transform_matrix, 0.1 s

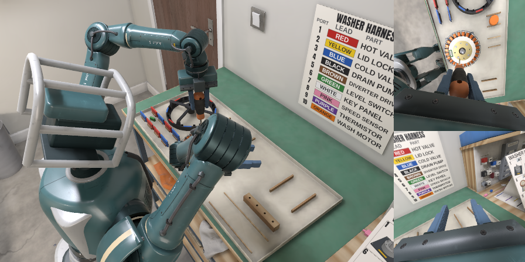R 436 -128 235, 88 -40 -24, -41 -91 0, 52. L 408 98 297, -1 0 -100, 90 -43 -1, 33. Base. Camera 19 -561 878, 36 65 -67, 83 -55 -7
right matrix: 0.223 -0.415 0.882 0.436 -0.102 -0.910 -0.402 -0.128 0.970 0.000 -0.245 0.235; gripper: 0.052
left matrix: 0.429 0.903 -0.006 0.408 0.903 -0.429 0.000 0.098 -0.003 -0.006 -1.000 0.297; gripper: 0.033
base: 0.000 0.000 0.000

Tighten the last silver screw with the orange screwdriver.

left matrix: 0.142 0.990 -0.005 0.402 0.990 -0.142 -0.001 0.093 -0.002 -0.005 -1.000 0.283; gripper: 0.000
